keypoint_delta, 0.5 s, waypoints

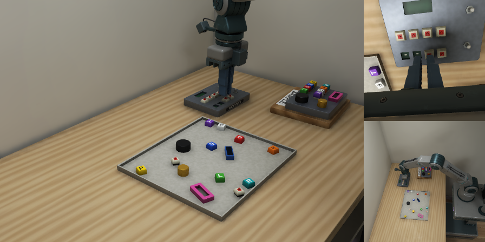R 119 444 1052, 0 100 -1, 65 1 76, 8. Base. Camera 1318, 1 45 89, 100 -2 0

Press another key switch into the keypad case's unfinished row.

R420488322491500506512500494 B500500500
